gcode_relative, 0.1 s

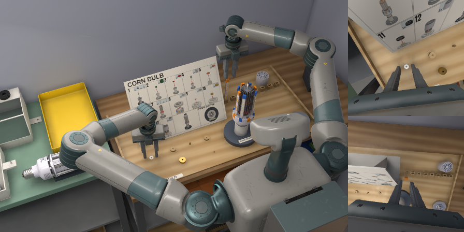R 687 -193 199, -1 0 -100, -8 -100 0, 26. L 534 247 36, 0 0 -100, -27 -96 0, 37. Base. Camera -465 514 1468, 61 -23 -76, -38 -93 -2

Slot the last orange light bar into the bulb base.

T1 G91 G1 X0.4 Y-0.1 Z-8.5
